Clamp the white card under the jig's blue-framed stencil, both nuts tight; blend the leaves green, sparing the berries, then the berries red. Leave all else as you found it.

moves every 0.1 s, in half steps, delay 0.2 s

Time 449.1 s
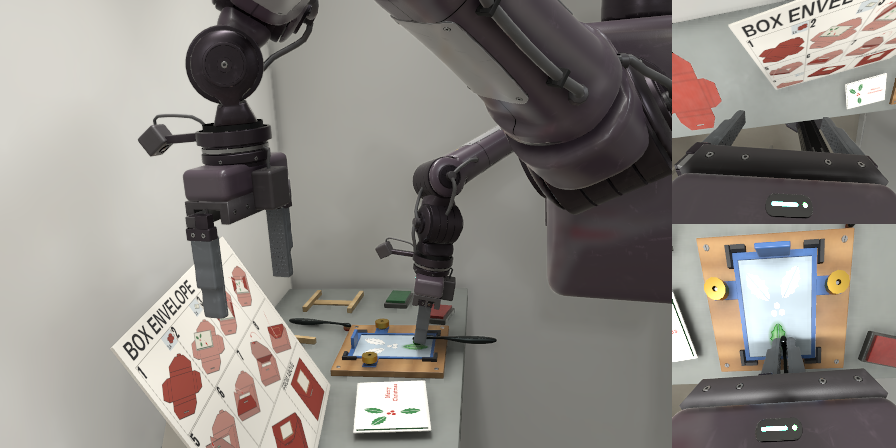C514 R530622535481598503517500599009e604523563 L476552411500600500543500590110e505477343

R510502488
R506502487
R498502490
R493502493
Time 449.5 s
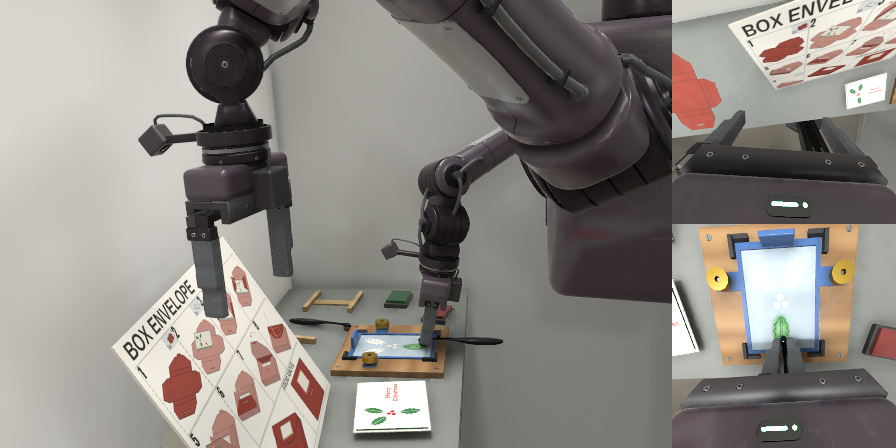C514 R532622533481598503517500598009e606523562 L477552411500600500543500590110e505477343

R489502496
R488502498
R488502500
R488502500
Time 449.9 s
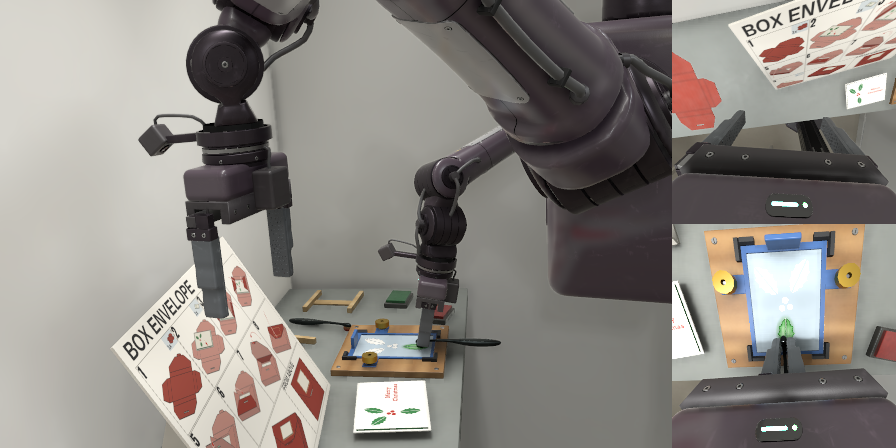C514 R530622532481598503517500599009e603524563 L477552411500600500543500590110e505477343

R488502502
R488502504
R489502506
R489502506
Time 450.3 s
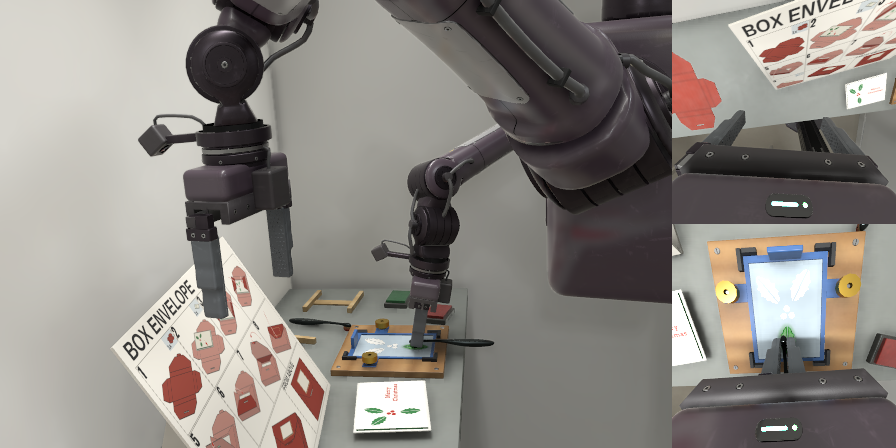C514 R527622532481598503517500599009e600524563 L477552411500600500543500590110e505477343

R489502506
R493502507
R503502508
R511502506
